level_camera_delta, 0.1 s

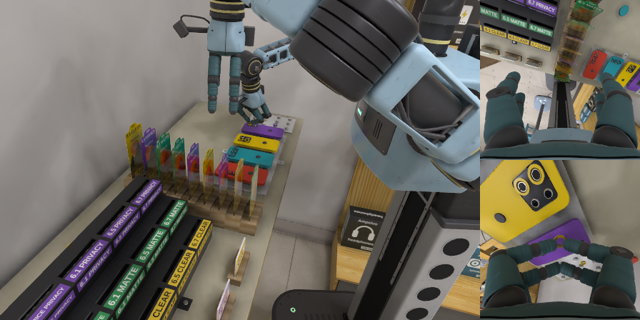R 84 501 1052, 17 97 18, -70 -1 72, 6, tips 19 -11 109, 19 11 110, -19 6 107, -19 -5 107. L -15 231 607, 0 100 0, -1 0 100, 112, tips 19 66 131, 19 -66 131, -19 -66 131, -19 66 131. Base. Camera 568, 4 53 85, 100 -7 0

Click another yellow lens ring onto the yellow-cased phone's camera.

R497505460495523505494t500505497i500490493m500495497r500505497 L500500500 B500500500
